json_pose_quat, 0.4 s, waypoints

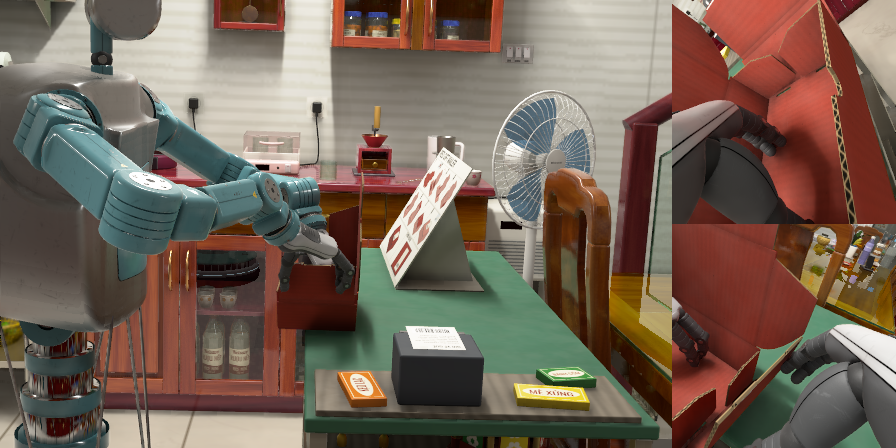R 470 -89 104, -6 43 -90, 98 22 4, 79, tips 17 0 125, 20 95 125, 4 94 125. L 481 119 16, 10 5 -99, -51 86 -1, 90, tips 15 6 124, 21 -100 125, 4 -99 125. Base. Camera 565 -1669 510, -4 98 -19, 100 4 4
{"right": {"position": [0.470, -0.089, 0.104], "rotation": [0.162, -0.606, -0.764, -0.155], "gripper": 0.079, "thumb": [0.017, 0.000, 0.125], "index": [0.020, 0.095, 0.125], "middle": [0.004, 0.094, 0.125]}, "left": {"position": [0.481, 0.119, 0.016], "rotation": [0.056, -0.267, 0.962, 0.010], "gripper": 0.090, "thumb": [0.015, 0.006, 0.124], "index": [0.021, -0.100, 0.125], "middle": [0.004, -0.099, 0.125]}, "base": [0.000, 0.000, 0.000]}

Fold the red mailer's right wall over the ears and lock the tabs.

{"right": {"position": [0.469, -0.087, 0.109], "rotation": [0.090, -0.409, -0.903, -0.094], "thumb": [0.015, 0.000, 0.125], "index": [0.021, 0.094, 0.126], "middle": [0.004, 0.093, 0.125]}, "left": {"position": [0.479, 0.120, 0.004], "rotation": [0.053, -0.267, 0.962, 0.010], "gripper": 0.075, "thumb": [0.019, -0.003, 0.126], "index": [0.022, -0.098, 0.125], "middle": [0.005, -0.099, 0.126]}}
